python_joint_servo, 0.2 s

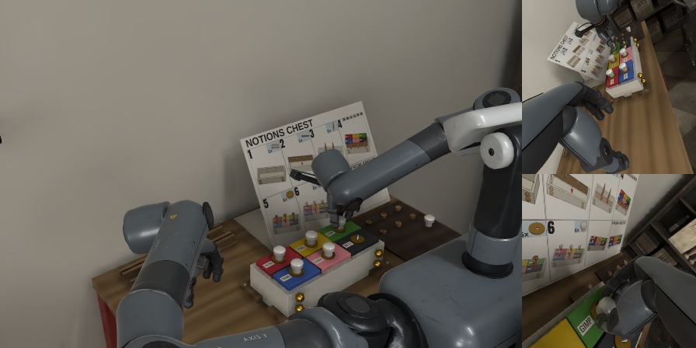R joints 101 59 -106 115 74 -91 141, 572 -185 119, 0 -1 -100, 44 -90 1, 25, tips 17 26 123, 25 67 125, 6 66 125, -14 43 57. L joints 90 116 -83 136 125 -51 -28, 438 261 209, 1 0 -100, -52 85 0, 66, tips 17 -6 124, 27 -88 125, 6 -88 125, -13 -40 67. Torso joints 590. Base. Camera -333 623 936, 73 -47 -50, -54 -84 0
right.servo_j([1.757, 1.023, -1.843, 2.009, 1.289, -1.584, 2.454])
right.gripper.move(0.025)
right.move_thumb(0.017, 0.026, 0.123)
right.move_index(0.025, 0.067, 0.125)
right.move_middle(0.006, 0.066, 0.125)
right.move_ring(-0.014, 0.043, 0.057)
left.servo_j([1.573, 2.030, -1.444, 2.374, 2.188, -0.882, -0.490])
left.gripper.move(0.066)
left.move_thumb(0.017, -0.006, 0.124)
left.move_index(0.027, -0.088, 0.125)
left.move_middle(0.006, -0.088, 0.125)
left.move_ring(-0.013, -0.040, 0.067)
torso.move(0.590)
base.move(0.000, 0.000, 0.000)

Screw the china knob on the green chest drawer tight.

right.servo_j([1.765, 1.171, -1.912, 2.151, 1.051, -1.357, 2.143])
right.gripper.move(0.027)
right.move_thumb(0.017, 0.025, 0.123)
right.move_index(0.025, 0.068, 0.125)
right.move_middle(0.006, 0.068, 0.125)
right.move_ring(-0.013, 0.043, 0.057)
left.servo_j([1.573, 2.030, -1.443, 2.374, 2.188, -0.883, -0.489])
left.move_index(0.028, -0.088, 0.125)
